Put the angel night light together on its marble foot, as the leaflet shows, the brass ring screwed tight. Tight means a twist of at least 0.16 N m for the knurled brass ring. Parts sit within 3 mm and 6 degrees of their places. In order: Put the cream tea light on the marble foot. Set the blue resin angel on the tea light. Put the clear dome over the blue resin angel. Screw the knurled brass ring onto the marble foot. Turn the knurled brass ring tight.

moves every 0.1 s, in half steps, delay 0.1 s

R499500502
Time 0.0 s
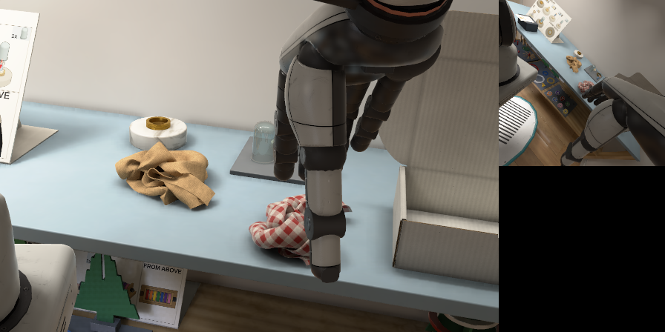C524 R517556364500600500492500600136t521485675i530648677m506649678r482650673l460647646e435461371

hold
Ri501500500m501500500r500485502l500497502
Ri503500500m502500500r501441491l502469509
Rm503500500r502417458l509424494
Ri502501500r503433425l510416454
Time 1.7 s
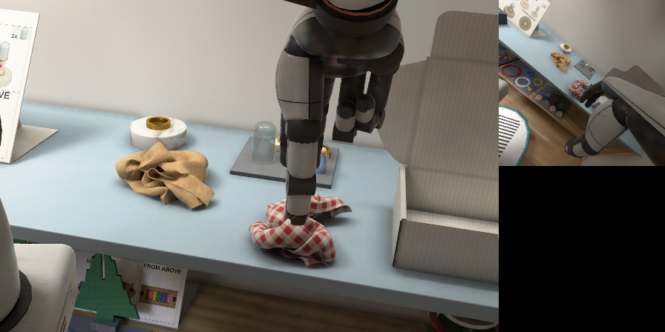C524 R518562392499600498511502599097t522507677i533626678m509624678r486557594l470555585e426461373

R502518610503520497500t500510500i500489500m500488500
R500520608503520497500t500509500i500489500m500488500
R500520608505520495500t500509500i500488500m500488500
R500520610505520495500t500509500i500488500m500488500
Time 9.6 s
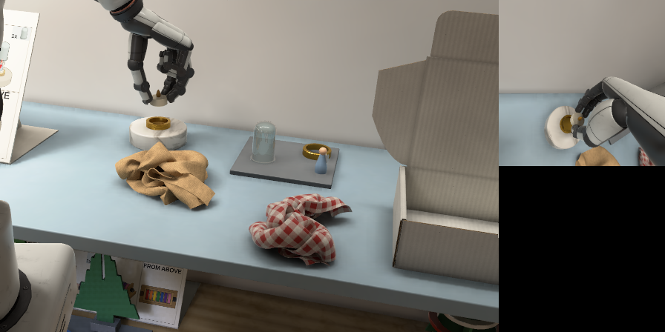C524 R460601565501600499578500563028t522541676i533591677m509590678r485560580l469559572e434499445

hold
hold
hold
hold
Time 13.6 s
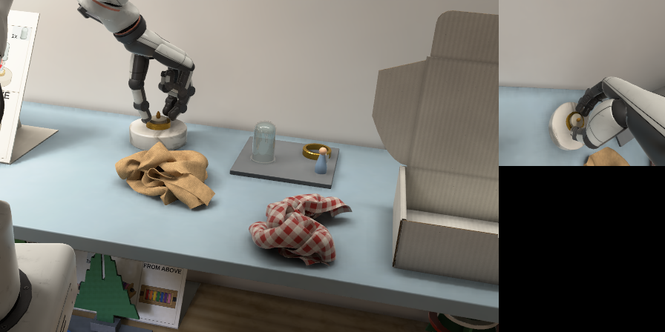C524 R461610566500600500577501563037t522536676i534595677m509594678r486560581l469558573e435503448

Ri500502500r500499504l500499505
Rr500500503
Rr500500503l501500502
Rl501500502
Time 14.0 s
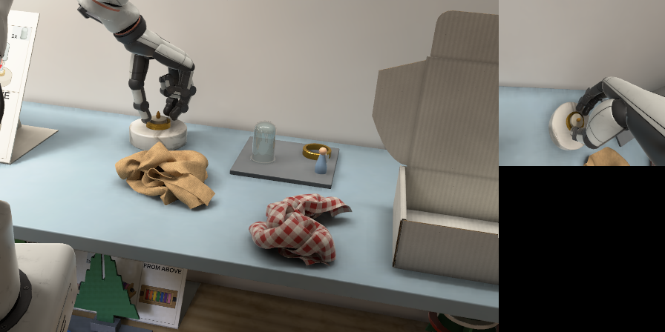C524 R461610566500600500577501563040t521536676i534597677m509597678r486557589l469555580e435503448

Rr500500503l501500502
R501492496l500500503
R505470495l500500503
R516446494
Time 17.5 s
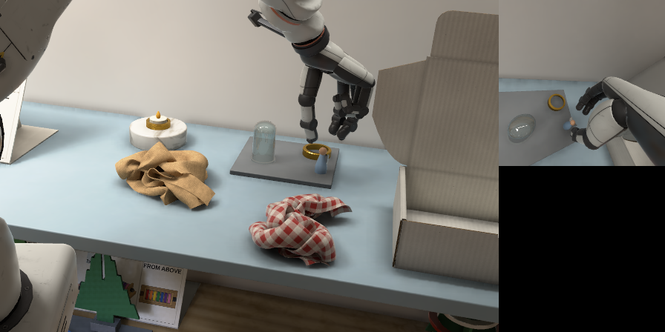C524 R546603532500600500582500557043t521534676i534599678m509599678r486557593l470555584e470495431

R493542496
R496548499
R497546497
R499538498t500502500i500499500m500497500
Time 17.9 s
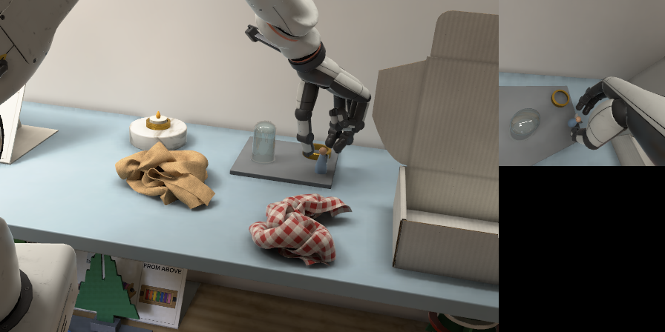C524 R545611532500600499582500557043t521534676i534599678m509599678r486557593l470555584e471498433

R499528498502500501500t500504500i500497500m500495500
R499516498t500504500m500495500
R499506498t500504500i500497500m500495500
R499500498t500503500i500497500m500495500
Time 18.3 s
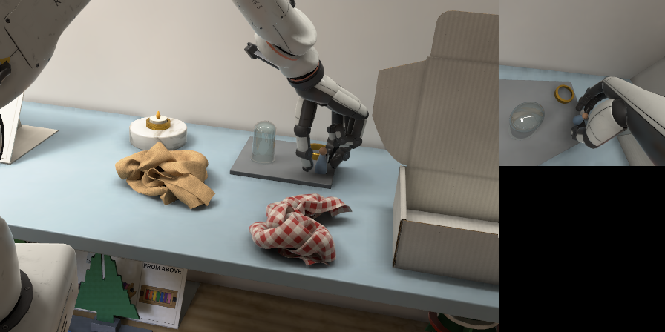C524 R545618531500600500582500557036t521538676i534596678m509594678r486557593l470555584e472501434

Rt500503500i500497500m500495500
Rt500503500i500497500m500495500
Rt500504500i500497500m500495500
Rt500504500i500497500m500495500
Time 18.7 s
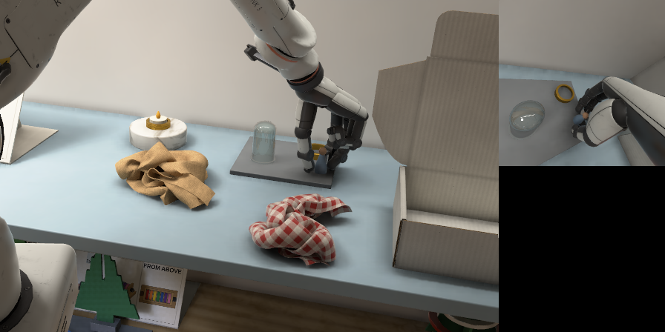C524 R545618531500600500582500557028t522541676i534593678m509588678r486557593l470555584e472501434

Rt500504500i500496500m500495500
Rt500504500m500495500
Rt499499500i500496500m500500499
Ri500496500m500500499
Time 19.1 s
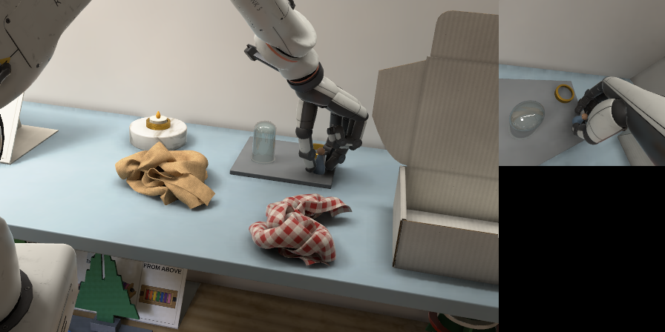C524 R545618531500600500582500557019t522545677i534588678m509583679r486557593l470555584e472501434

hold
Ri500496500
Ri500496500
Ri500496500
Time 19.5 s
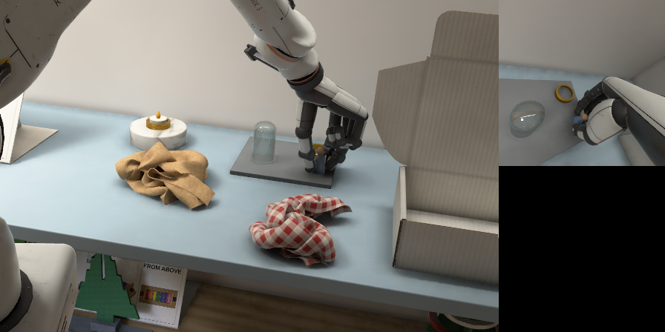C524 R545618531500600500582500557019t521544677i534584678m509583678r486557593l470555584e472501434

Ri500496500
Ri500496500
Rt500503500i499500500m500499500
Rt501507498i499499499m500498499r500501497l501501498
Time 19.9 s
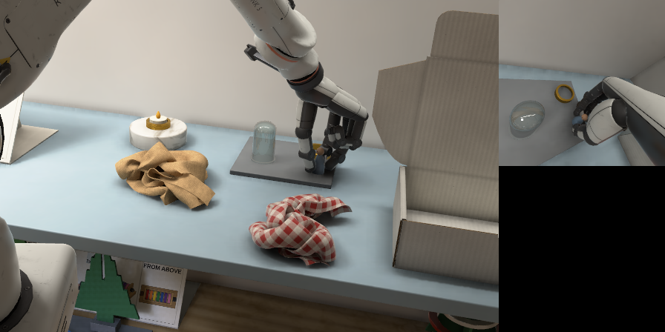C524 R545618531500600500582500557017t521543677i534580678m509583678r486557593l470555584e472501434

Ri499500499r500500496l501501496
Rt501505499i500497499m500497499r500500496
Rt500505499i499496499r500500496l500500496
R498492499t501506499i499495499m499496499r500500496l500501497
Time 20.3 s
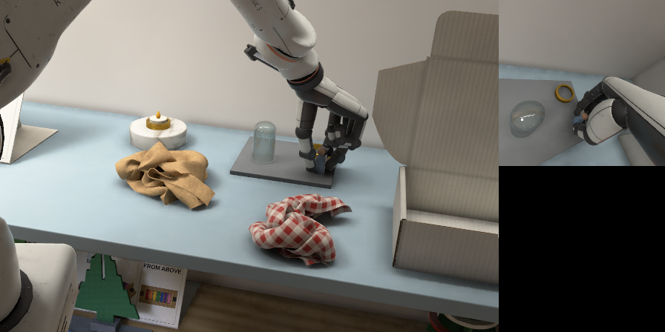C524 R545618531500600500582500557015t521546676i534581678m509583677r486557590l470556581e472501434

R496468499t501507499r499501496l501501497
R491440502m500497499r499501496l501501497
R475418508500498500500t501508498r500501496l500501497
R459414516500494500500
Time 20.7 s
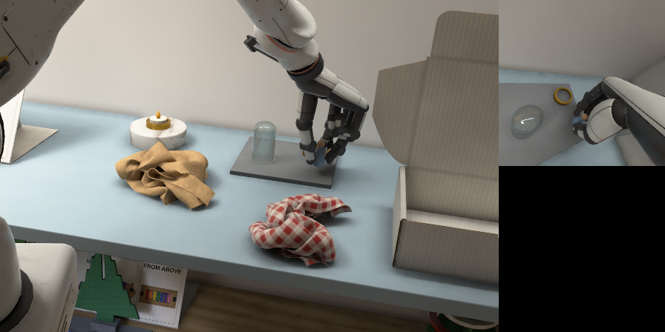C524 R544612532500600500582500557014t521546677i534580678m509581677r486558585l470557577e471498433

R445428520498482499500t501508498m500497499r500501497l500501497
R436446524498468499500t501509497i499495498r499502498
R427464526499462502500m500496498r499502498l500501498
R418474530499460502500r499502499
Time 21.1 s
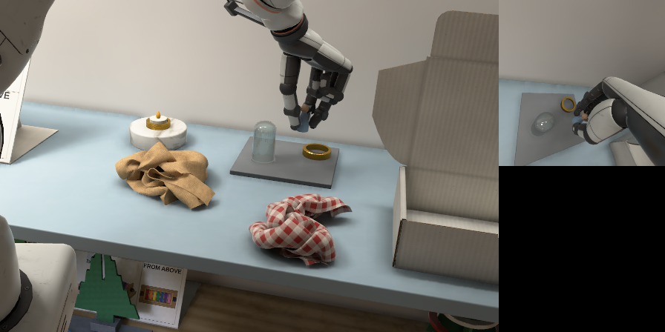C524 R533597536501600500574499567013t521546676i534580678m509582678r486559581l469559573e465490429

R408484535501462502500t501509498r500502499
R401490538501462502500
R398496539501462502500
R398498539501460502500
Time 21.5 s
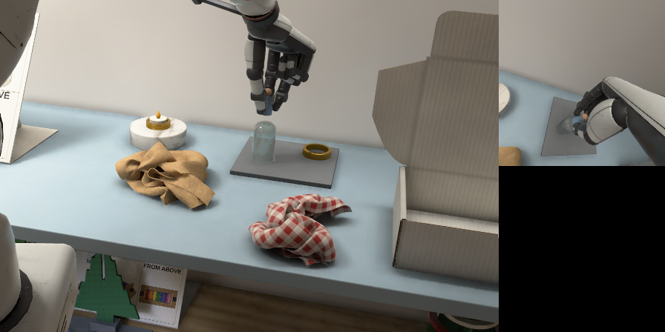C524 R514593544501600500552500585013t521546676i534580678m509581677r486561580l469559572e460487429

R401500538501460502500
R399500537501462502500
R397500539501466502500
R394502540501468502500
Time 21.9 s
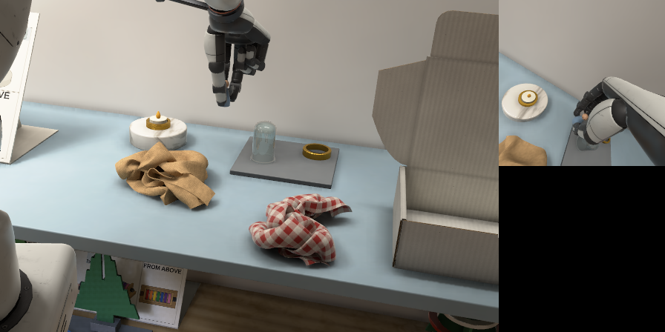C524 R493594553501600500525500597013t521546676i534580678m509581677r486561580l469559572e455488432

R396506541501468502500
R401512538501466502500
R415516531501462504500
R434522524501462504500
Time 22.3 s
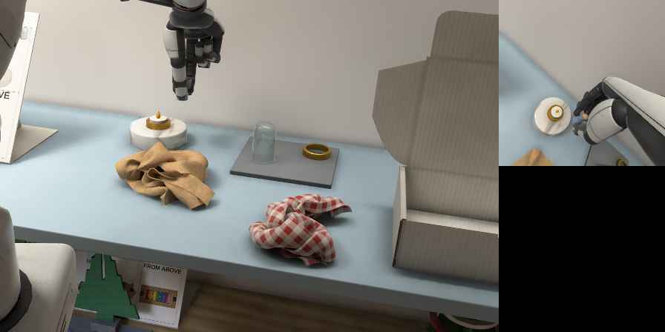C524 R471595562501600500501500600013t521546676i534580678m509581677r486561580l469559572e450492437

R459526516501464502500
R477528508501468502500
R491518502501480504500
R498506499
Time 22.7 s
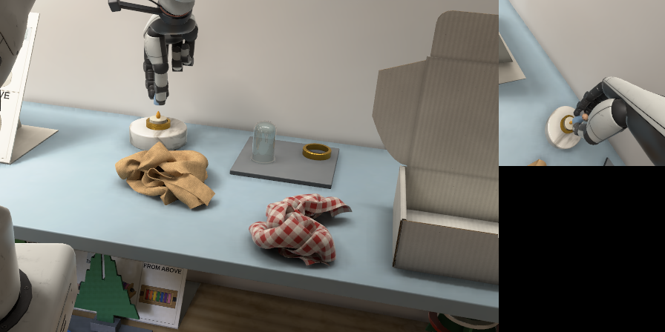C524 R460600566501600499474501597013t521546676i534580678m509581677r486561580l469559572e450499443

hold
Rt501508498i499496499m499497499
R501500498502502501500t501506499i499497499m499498499
hold
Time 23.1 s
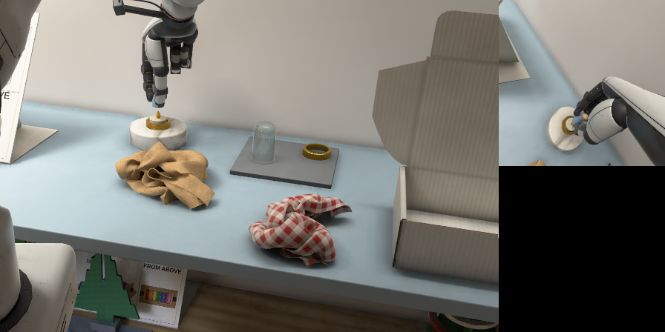C524 R460601566500600500471500596013t521546676i534580678m509581677r486561580l469559572e451500443

Ri499496499
hold
R499498498
hold
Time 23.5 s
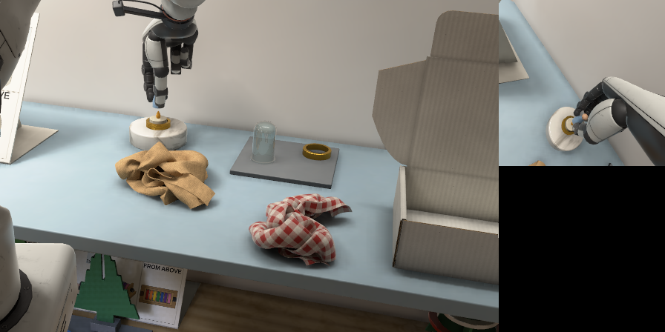C524 R460601566500600500472500596014t521546677i534580678m508581677r486561580l469559572e451500443

R498500499
R500506500
R500514500
R500518500
R501516498
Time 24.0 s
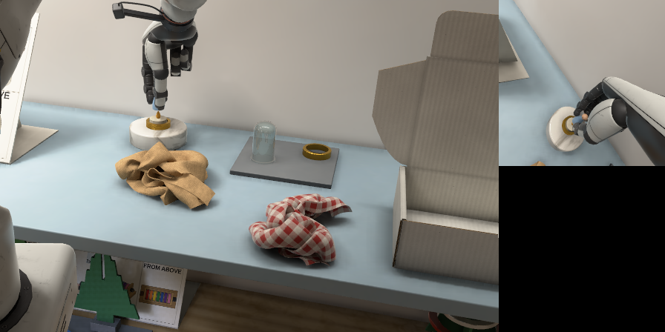C524 R460603567500600500472500596014t521546677i534580678m508581677r486561580l469559572e451501444

R501516498
R501512498
R499510498
R499506498
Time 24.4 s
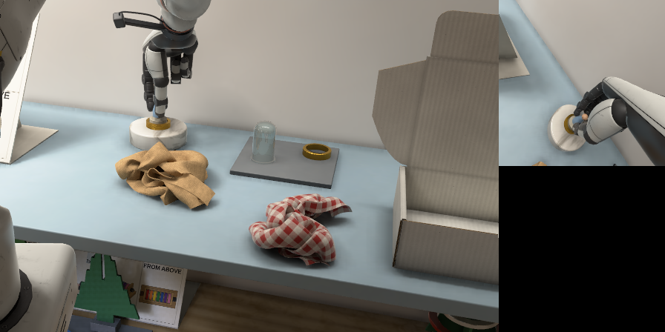C524 R460607567500600500472500596014t521546677i534580678m508581677r486561580l469559572e451502445

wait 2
Rt501505499i500497499m500499500
Rt500502500i500499500
Rt500499500i500501500m500501500
Rt500499500i500501500m500501500
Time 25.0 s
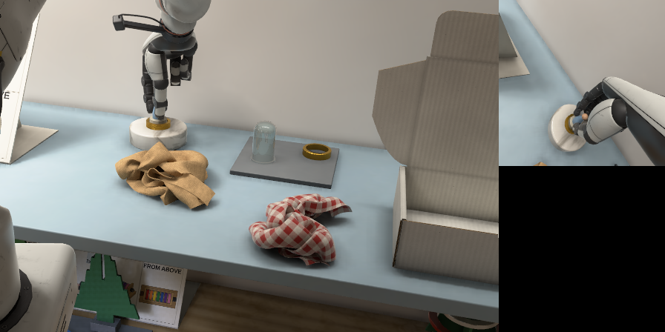C524 R460608567500600500472500596015t521545677i534581678m508582678r486561580l469559572e451502445

Rt500498500i500502500m500502500
R501498498t500497500i500503500m500503500
Rt500495500i499507500m500507500r500499502l500499502
Rt501492500i500513500m500511500r500500505
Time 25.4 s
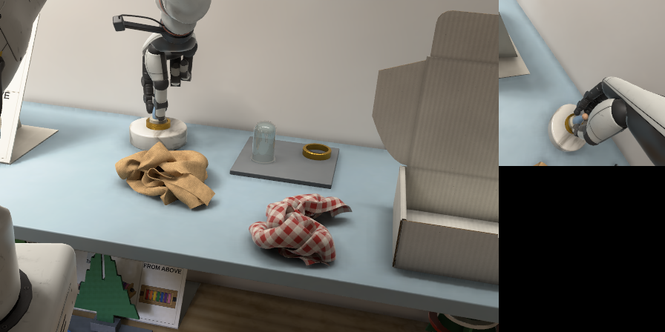C524 R460608567500600500472500596021t520542677i534583678m508585678r486561580l469559572e451503445

Rt501496500i500510500r500499506l501497507
Rr500495506l501499504
Rr500496506l501498507
Rr500499507l501499506
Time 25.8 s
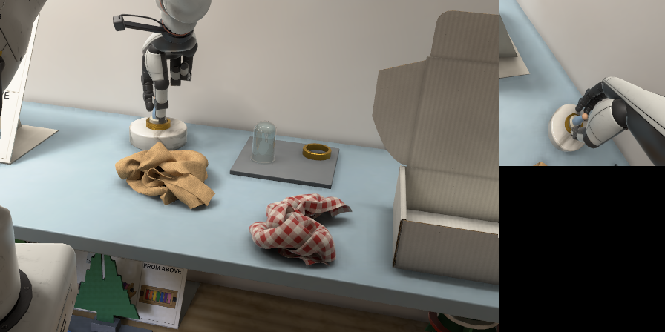C524 R460608567500600500472500596036t521537677i534595678m508595678r486557587l469557578e451503445

Rl501498504
Rm501500500r500500503l501500502
Rr500500501
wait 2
R505472495
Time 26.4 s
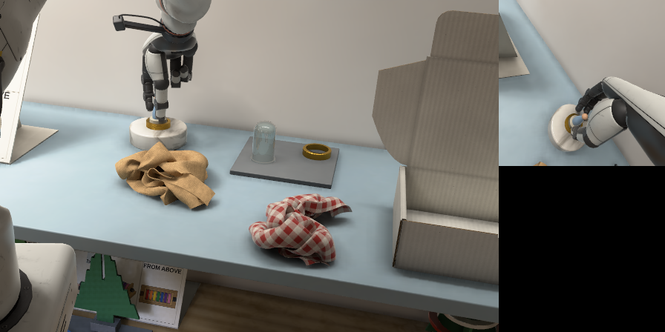C524 R460608567500600500472500596036t521537677i534595678m509595678r486557594l470555584e451503445

R517448492t500498500i500502500m500503501
R544438481
R570448469i500502500m500502500
R589462462498502499500t500498500i500502500m500502500
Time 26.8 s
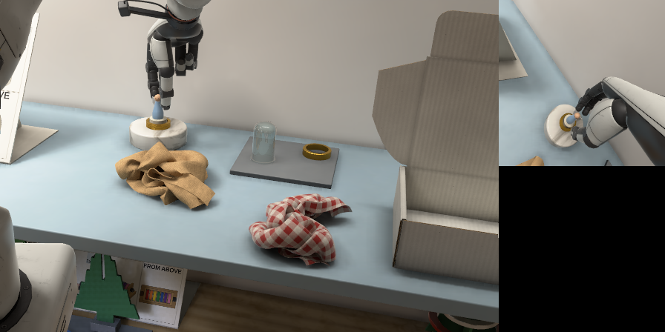C524 R465599565500600501472499596039t521536677i534596678m509597678r486557594l470555584e452499442

R598476460
R598488460t500498500i500503500m500502500
R598496458i500502500
R598498458499502502500t500498500i500502500m500502500
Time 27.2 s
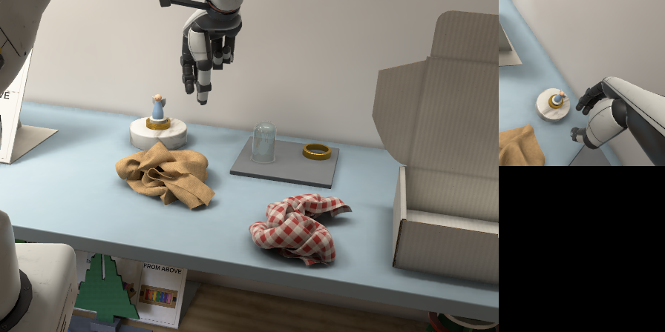C524 R485594557500600500473500596043t521534677i534599678m509599678r486557594l470555584e460496437

R598500458
R594502459t501497500i500503500m500503500
R589504462498502499500t501498500i500501500m500501500
R568506470t500496500i500503500m500503500
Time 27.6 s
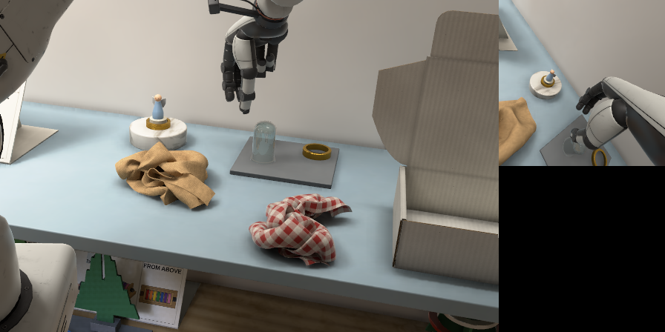C524 R506594548499600500473499596048t521532677i534601678m509601678r486557594l470555584e469498433

R545510479499502498500
R520506489501502498500t500498500
R503502495
hold
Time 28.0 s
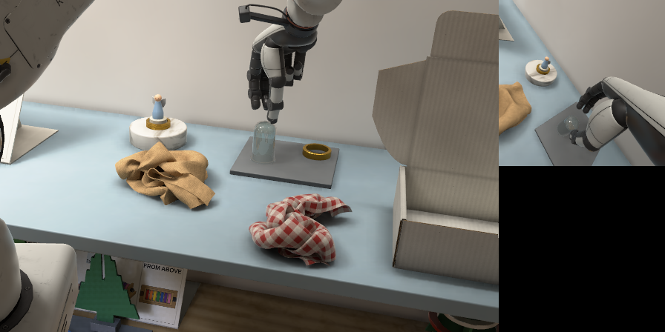C524 R517596543499600500475500597054t521528677i534604678m509604678r486557594l470555584e474500432

hold
hold
R497512497
R495530497
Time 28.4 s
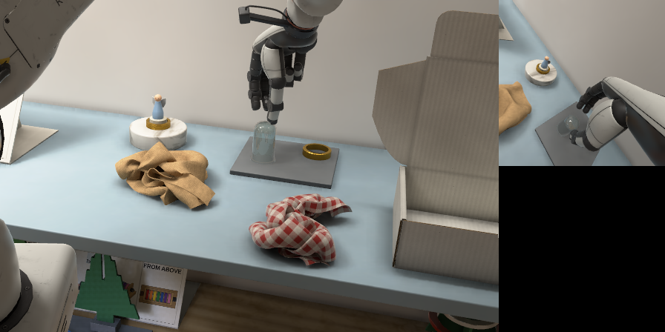C524 R517597543500600500475500597054t521528677i534604678m509604678r486557594l470555584e474500432

R497544497
R499542498t500504500i500496500m499496500
R499532496t500506500i500494500m499494500
R497522497t500506500i500494500m500494500
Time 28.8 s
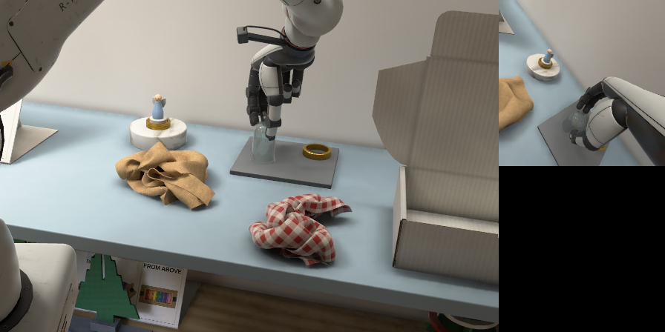C524 R517606543500600500475500597050t521531677i534602678m509602678r486557594l470555584e475503434

R499510498t500505500i500494500m500494500
Rt500504500i500494500m500494500
Rt500499500i500497500m500499500
Rt500505499i499498499m500498499r500500499
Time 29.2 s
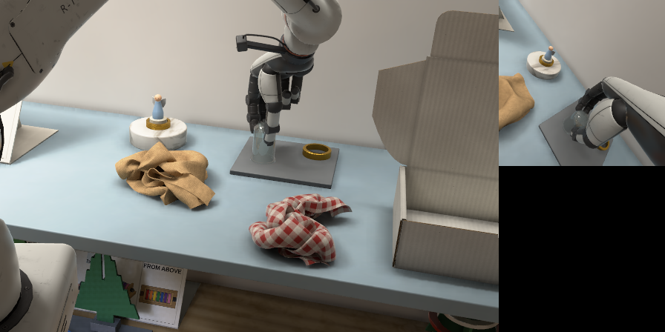C524 R517608543500600500475500597040t521534677i534595679m509596679r486557594l470555584e476504434

Rt501511498i499497499m500496498r500500496l500501497
Rt501514497i499495499m500494498l501500496
Ri499494498r500500496l501501496
Rt501513497i499493498m500493498r500500496l501501496
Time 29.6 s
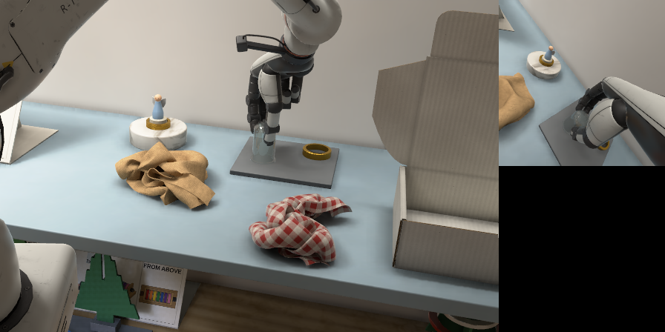C524 R517608543500600500475500597038t522536677i533595678m509596678r486557590l470556581e476504434

R498492499r500500496
R496470499r500501496l500501497
R494444500r499501496l500501497
R484418504
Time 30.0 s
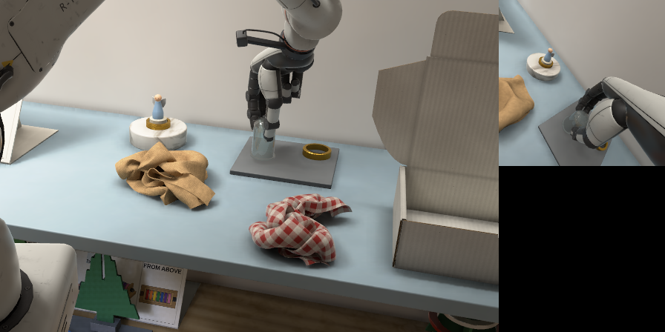C524 R516604543500600500475500597038t522536676i533595678m509596678r486558585l470558577e475503434

R471408509r499501496l500501497
R452408518498496499500
R434424524498492499500
R417444532500488500500t500513498r500502499l500501499
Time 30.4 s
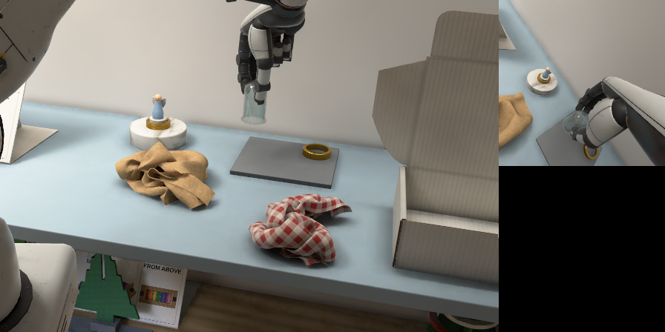C524 R509586546500600500473500596038t522536676i533595678m509596678r486558581l469559573e470496431

R408462535500486500500
R403478538500486500500
R401490538500488500500t500513497i500493499r500502499
R402498534499490502500
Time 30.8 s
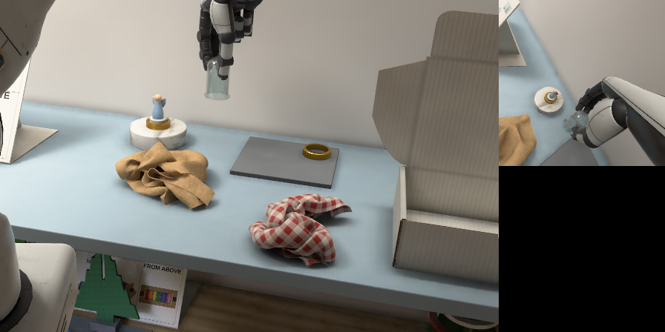C524 R489579554501600500464500593038t522536677i533595678m509596678r486560580l469560573e463494434

R401500536499490502500
R406502535502490501500
R413504533502490501500
R434510524502488501500
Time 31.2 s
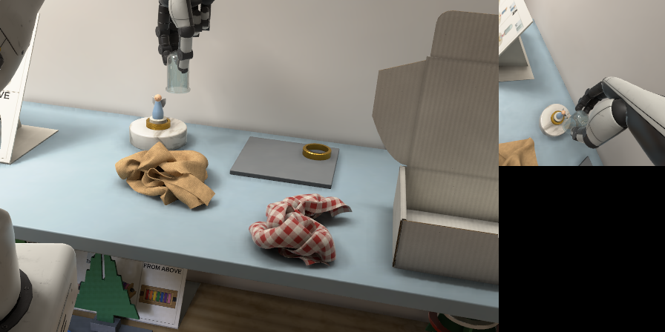C524 R468580563501600499457501590038t521536677i534595678m509596678r486561579l469560572e456496439

R457512515502488501500
R480508507501492502500
R494500500
hold
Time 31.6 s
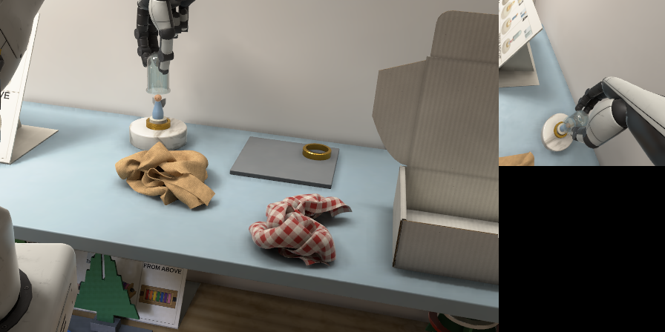C524 R460582566500600500450501587038t521536677i534595678m509596678r486561579l469560572e452500443

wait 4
R501498498
hold
R501498498
hold
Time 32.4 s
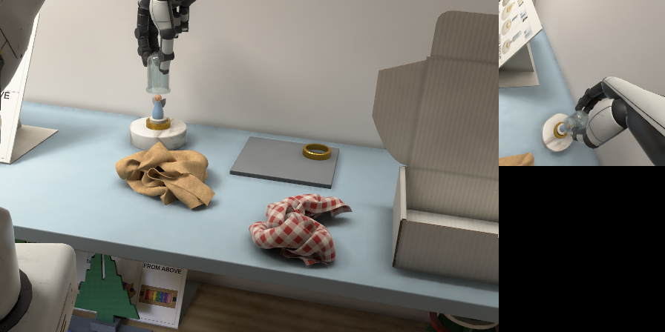C524 R460582566500600500451500587038t521536677i534595678m509596678r486561579l469560572e453500443

hold
R501502498
R499508496
R499520496
R499530498
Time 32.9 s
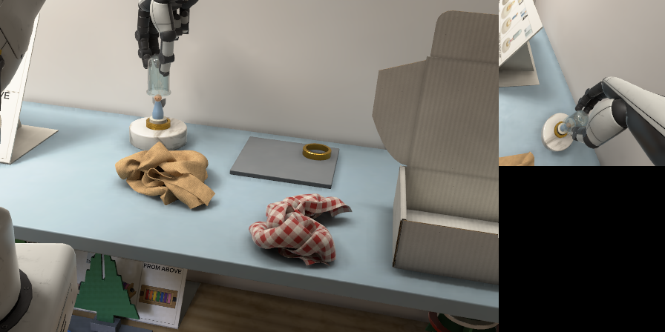C524 R460584566500600500451500587038t521536677i534595678m509596678r486561579l469560572e453500443

R499544498
R499550498
R499546498
R501536496t502513497
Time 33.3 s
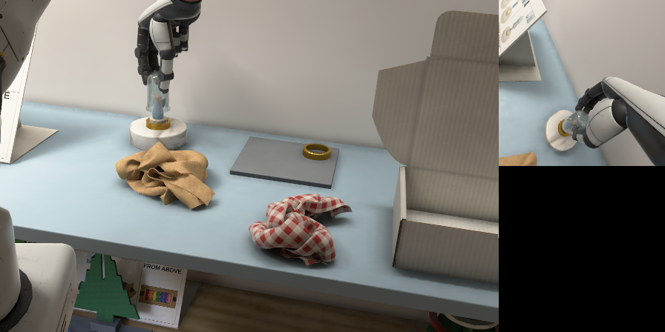C524 R460594566500600500451500587038t521536677i534595678m509596678r486561579l469560572e453502444

R501524496
R501514498
hold
hold
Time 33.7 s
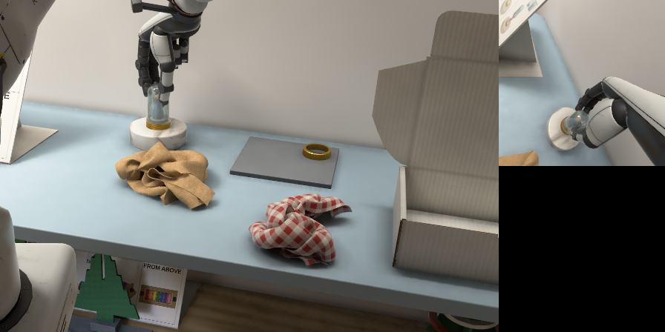C524 R460599566500600500451500587038t522536677i534595678m509596678r486561579l469560572e454504445

hold
Rt500510498i499495499m500495499
Rt500503500i500498500m500498500
Rt500499500i500501500m500501500
Rt500499500i500501500
Rt500499500i500502500m500502500
Rt500498500i500503500m500503500
Rt500495500i500507500m500505500r500499502l500499502
Rt500496499i500505499r500500505l500500504
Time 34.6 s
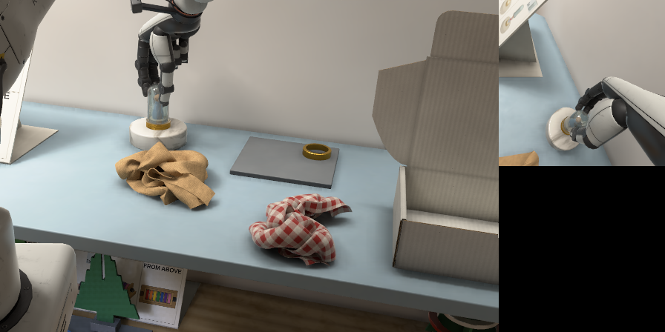C524 R460599566500600500451500587043t522533677i534597679m509599679r486561579l469560572e454504445

Rt500499499i499503499m500502499r500499506l500498505
Rt500501500i499500500r500499504l501497508
Rr500496506l502497505
Rr500498506l501498504
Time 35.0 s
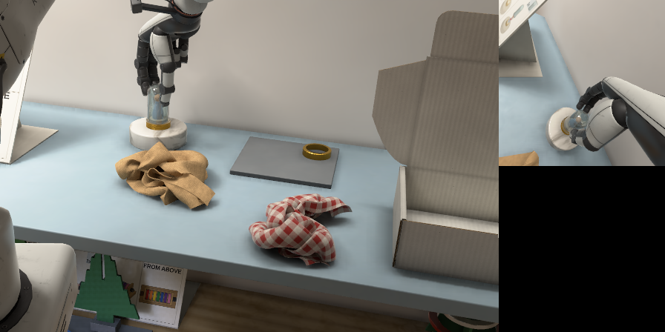C524 R460599566500600500451500587051t522530676i534603678m509602678r486560586l469557579e454504445

Rr500498505l500500503
Rr500500503l500500503
Rr500500502
R501494498
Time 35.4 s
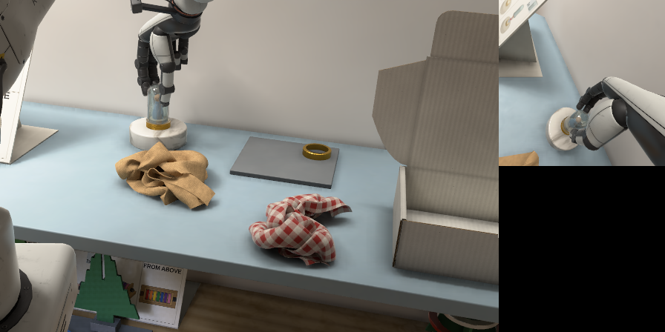C524 R460599566500600500451500587050t522531677i533602678m509602678r486557593l469556584e454504445

R502470499r500500501
R511446497500502500500t500499500i500501500m500501500
R546440491500512500500
R580456486500524500500t500498500i500502500m500502500
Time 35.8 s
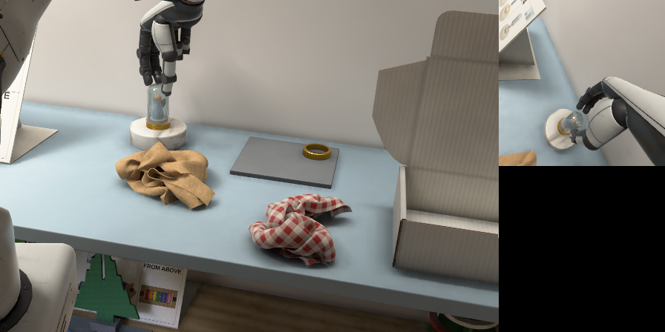C524 R462592566500600500452500588051t522531677i534603678m509603678r486557594l469556585e454502444

R602474482500526500500
R608486481500522500500t500498500i500502500
R610492484498518499500m500501500
R610494484499518498500t500498500i500502500m500502500
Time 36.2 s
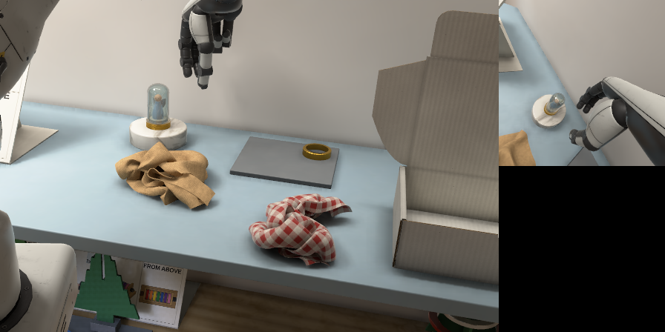C524 R484587562499600500468500595055t522529677i534605678m509604678r486557594l469556585e460500440

R608498481501518498500
R608498481501520498500t500498500m500502500
R608500481501522498500
R608502481501522498500t500498500i500502500m500502500
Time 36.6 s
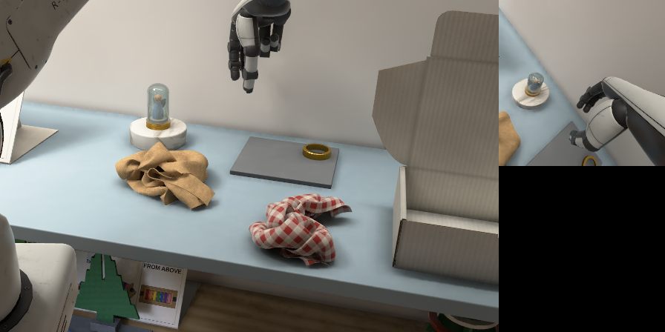C524 R508587559500600500482500598058t521527677i534606678m509607678r486557594l469556585e469504439

R608508483501524498500
R604520482501526498500t500498500i500502500
R595540484501526498500t500498500m500501500
R587556486501528498500t500498500i500502500m500502500
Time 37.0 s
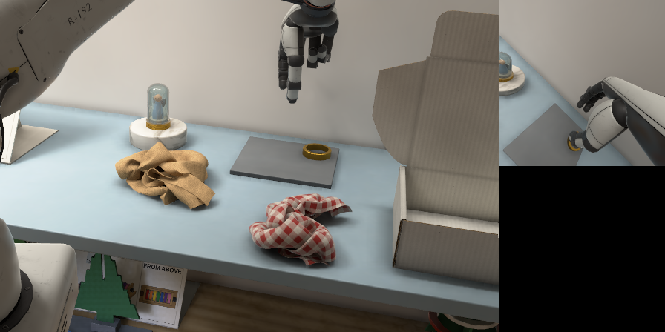C524 R531590555499600499501501600062t521525677i534608678m509608678r486557594l469556585e477511438

R565576488501530498500t500498500
R544586491501530496500t500498500i500502500m500502500
R518574496501522496500
R502552499501514496500
